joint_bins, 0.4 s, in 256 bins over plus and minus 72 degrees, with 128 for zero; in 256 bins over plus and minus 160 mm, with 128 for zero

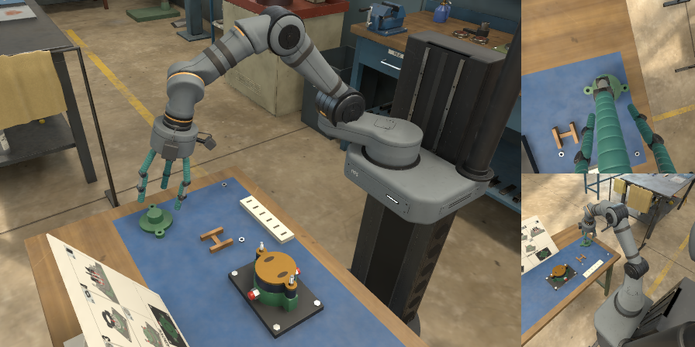R joints 62 -54 35 85 -16 51 -49, 626 -215 942, 28 -7 -96, 46 -87 20, 85. Torso joints 717. Base. Camera 863 566 1580, -46 -67 -59, -83 55 2

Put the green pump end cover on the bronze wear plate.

98 168 154 81 114 184 98 103 128 128 128 128
